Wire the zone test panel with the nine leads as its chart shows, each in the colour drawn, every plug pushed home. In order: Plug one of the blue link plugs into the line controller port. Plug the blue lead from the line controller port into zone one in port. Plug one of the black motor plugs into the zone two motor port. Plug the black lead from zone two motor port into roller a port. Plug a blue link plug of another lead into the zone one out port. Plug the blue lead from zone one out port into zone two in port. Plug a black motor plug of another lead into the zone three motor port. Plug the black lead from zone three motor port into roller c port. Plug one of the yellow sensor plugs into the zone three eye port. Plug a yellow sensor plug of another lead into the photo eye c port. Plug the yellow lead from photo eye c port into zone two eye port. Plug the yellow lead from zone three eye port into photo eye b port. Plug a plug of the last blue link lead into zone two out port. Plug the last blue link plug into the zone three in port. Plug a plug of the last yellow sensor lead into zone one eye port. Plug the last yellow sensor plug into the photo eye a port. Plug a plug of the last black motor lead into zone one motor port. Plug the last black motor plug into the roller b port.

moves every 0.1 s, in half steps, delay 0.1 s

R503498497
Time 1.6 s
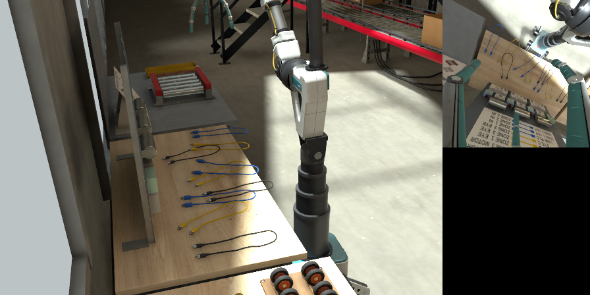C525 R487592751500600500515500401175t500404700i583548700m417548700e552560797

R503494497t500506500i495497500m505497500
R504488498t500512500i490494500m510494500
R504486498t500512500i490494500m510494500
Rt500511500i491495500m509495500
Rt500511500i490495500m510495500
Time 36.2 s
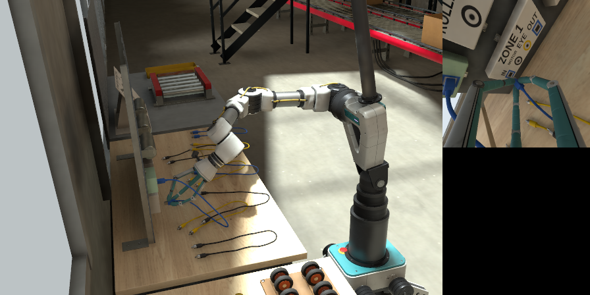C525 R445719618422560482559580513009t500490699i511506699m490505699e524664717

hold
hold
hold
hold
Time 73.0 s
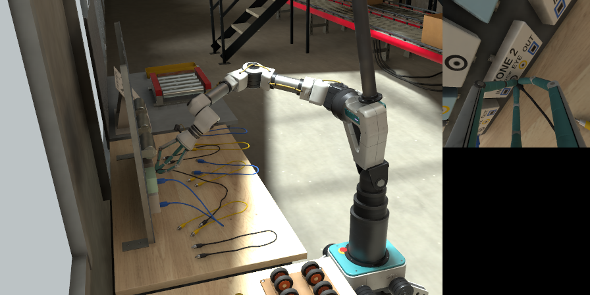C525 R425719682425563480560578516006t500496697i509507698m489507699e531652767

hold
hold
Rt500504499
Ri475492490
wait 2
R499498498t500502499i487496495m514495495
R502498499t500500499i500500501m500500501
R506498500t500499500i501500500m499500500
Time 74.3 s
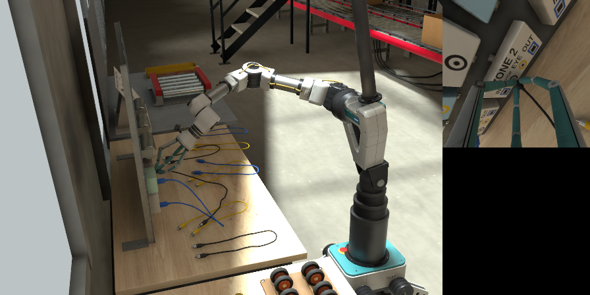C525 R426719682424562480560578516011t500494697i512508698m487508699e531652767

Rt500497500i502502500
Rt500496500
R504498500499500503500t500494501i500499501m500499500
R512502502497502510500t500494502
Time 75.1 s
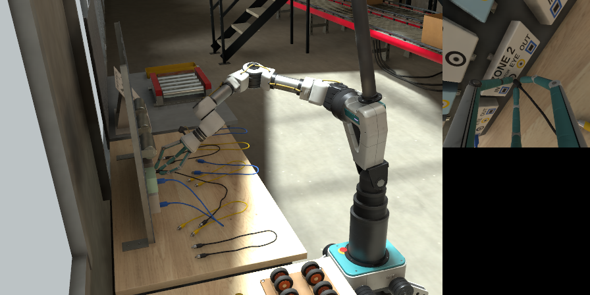C525 R428721683417553480551585513020t500484700i514509699m485509699e532656772

R531512502491504536500i501500500e501544519
R521506498495502524500e500530511
hold
hold
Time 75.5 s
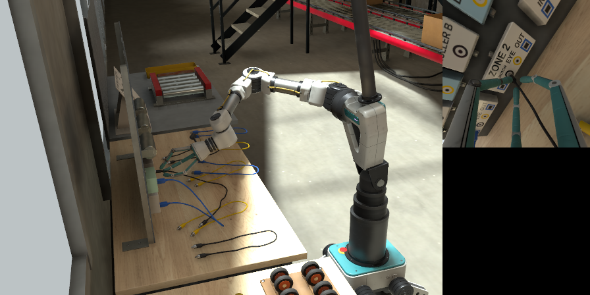C525 R432722683409536479535593508021t500483699i515509700m485509700e532661774

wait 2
R504496498
R504496500
R505494502
R504494505t500505500i496497500m505497500
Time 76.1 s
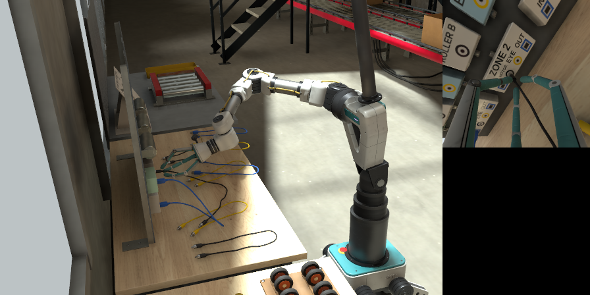C525 R432722683409535479534594508021t500483699i515509700m485509700e533661774

hold
Rt500505500i495498500m505497500
Rt500505500i495498500m505497500
Rt500505500i495498500m505497500
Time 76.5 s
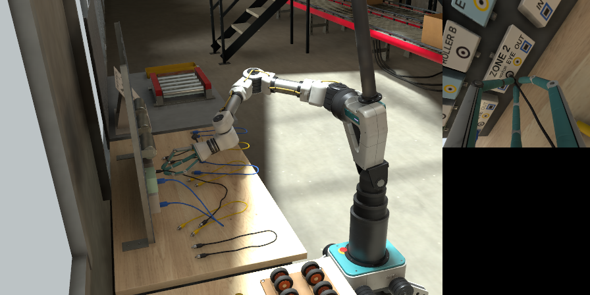C525 R432722684409535479534594508010t500489699i510506700m490506700e533661775

Rt500505500i496497500m505497499
Rt500500499i496497500m506496499
Rt500499500i495497500
Ri494497500m506496499
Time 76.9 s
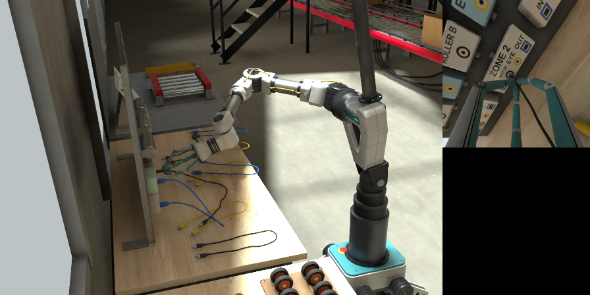C525 R433722684409535479534594508003t500491699i507504700m493504701e533661775

Ri493497499m502499499
Rt500504499i493497497m508496497
Rt500510497i487493494m515492494
Rt500508497i489494495m514493494
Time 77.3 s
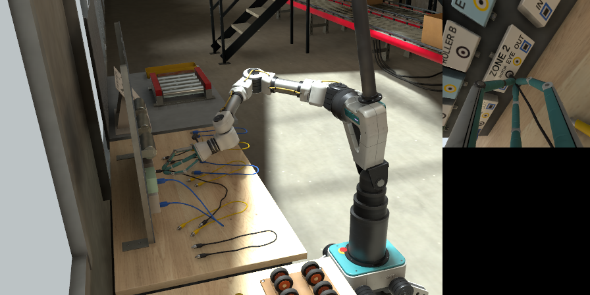C525 R433722684409535479534594508002t500492700i505502700m492503701e533661775

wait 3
R498496496
R496494495
R495492493
R494492492m514493495
R493492492
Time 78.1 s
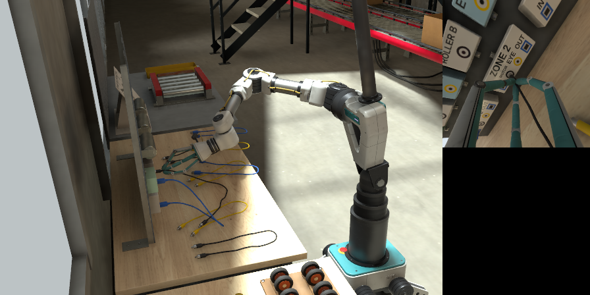C525 R432721683409535479534594508002t500492699i505503700m492504701e533661775

R491494493
R488494496
R481494497
R477494496
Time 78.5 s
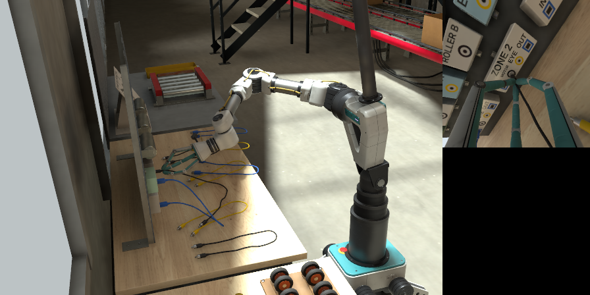C525 R432721683409535479534594508002t500493699i505503700m492504701e532661774

R472494496
R471494497
R471492497
R470494495
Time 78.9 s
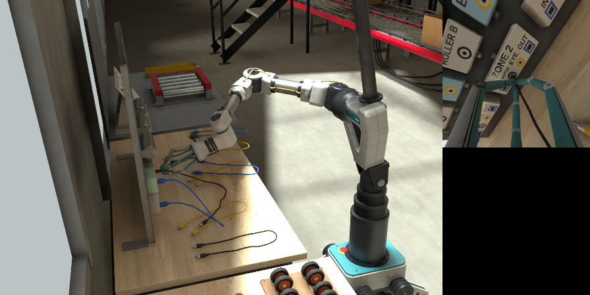C525 R430721683409535479534594508002t500494698i505505699m492506701e532661773

Rt500506498i488491495m515491494
Rt500506498i487490495m516489493
Rt500506498i485488495m517488493
Rt500507498i484487495m519487492
Rt500508498i483486494m520486491
R479498496
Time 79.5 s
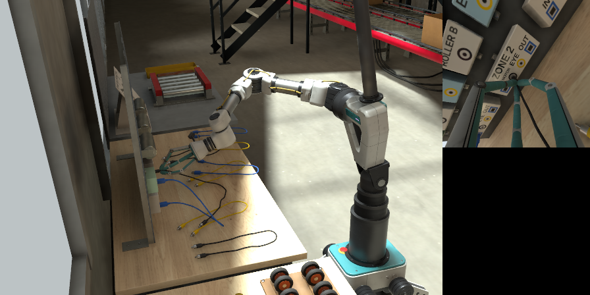C525 R429720683409536479535593508002t500497697i505507698m492507701e532661773

R488498496t500503499i489490496m514489493
R499498498t500493501i502497499m501496497
R509498501t500486502i510502501m493501498e504500509
R520494502t500486503i512503502m491503500e505500513
R535484505i509504502m492504501e510492520
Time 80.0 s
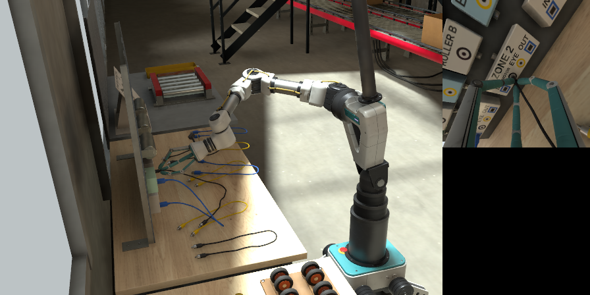C525 R430721683409535479534594508018t500484699i513508699m487508699e532661773

R542470509t500502500i498499500m502499500e514488524
R535450507t500506500e516476524
R533434502t500506500e517466521
R543430500502492499500t500505500i496498500m504498500
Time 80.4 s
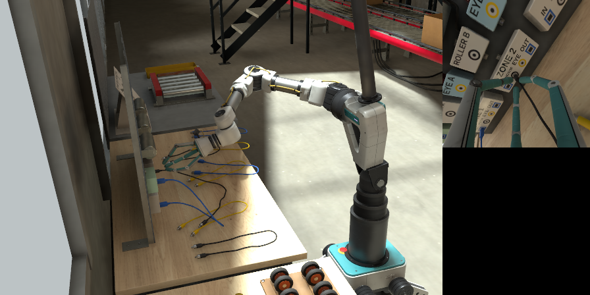C525 R436714684409535479534594508014t500487700i512507699m488507699e534657777

R558434498505482496500t500506499m504498500
R573448498508470493500t500506499i496498500m504498500
R577462499509462490500t500505500i496498500m504498500e554468569
R584470498511456489500t500504500i496498500m504498500
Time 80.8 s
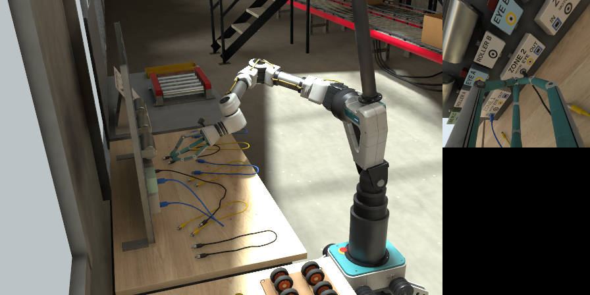C525 R446705683413539468535592516002t500494699i507504699m493504699e541651786

R589474496513454488500t500503500i496498500m504498500
R595472496512452487500t500503500i496497500m504497500
R597474495512452487500t500504499i496497498m504497498
R597472493510452487500t500506498i494496497m506496497
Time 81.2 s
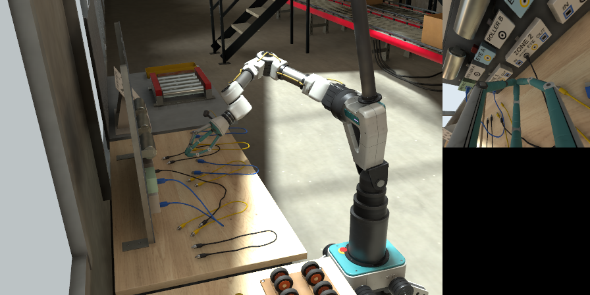C525 R462702682427547450535588532000t500495700i506504700m494504700e551647797

R594474492510454487500i493496497m507496497e549510551
R589476490511454489500e540522544
R583482486511452489500
R577488477511450489500
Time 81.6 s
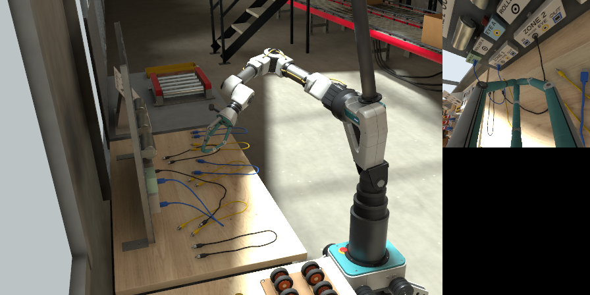C525 R478699680445555437531583546000t500496700i505504700m495504700e558648804

R571496467510450487500
R559510450510452487500
R546526434512452487500
R530546414511454489500
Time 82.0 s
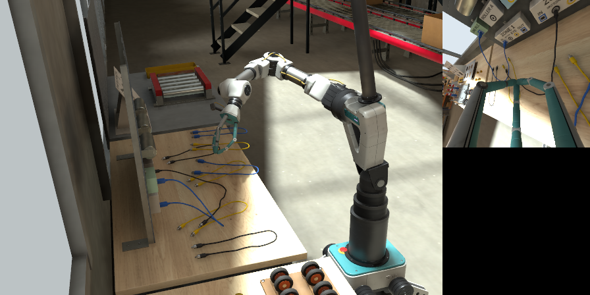C525 R489701673468563429523578558000t500496700i505504700m495504700e555652803

R514560403509458490500
R501576396506472493500e419526414
R494584395e428520413
R489588394
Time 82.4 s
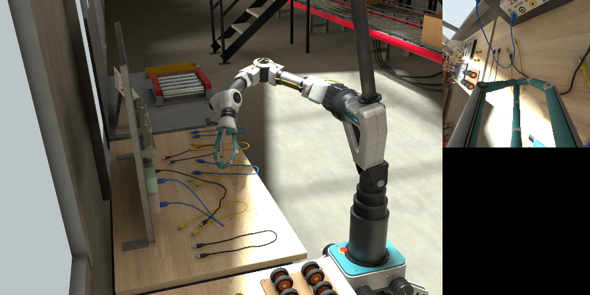C525 R491713657485567427515574565000t500496700i505504700m495504700e542655789

R486588398
R485578411t500505498i494496498m506496498
R488562429
R493536457
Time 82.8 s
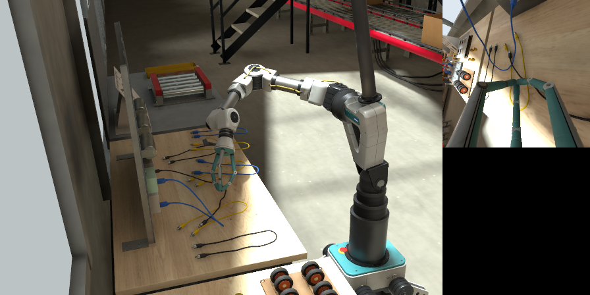C525 R489727641485567427515574566000t500496700i505504700m495504700e533659775

R500516478
hold
hold
hold
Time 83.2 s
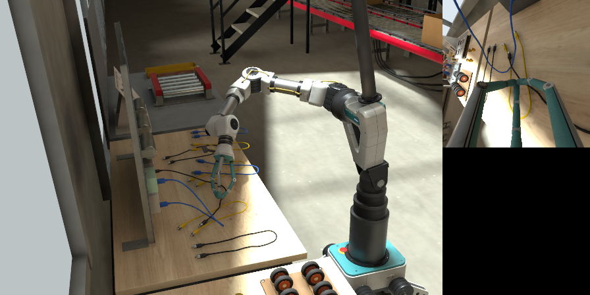C525 R488729639485567427514574565000t500496700i505504700m495504700e532660772

hold
hold
Ri494497497
Rm506497497
hold
Rt500504498
Ri495496498
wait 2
R499510481501502502500
R495522466501506502500
R493532451501508502500
